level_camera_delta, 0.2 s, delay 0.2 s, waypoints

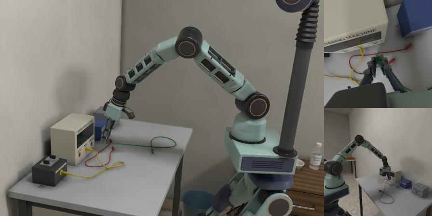R -218 651 1504, -31 95 7, 21 0 98, 15. Base. Camera 727, 2 31 95, 100 -6 0

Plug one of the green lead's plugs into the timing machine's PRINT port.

R479516508500501501493 B500499500
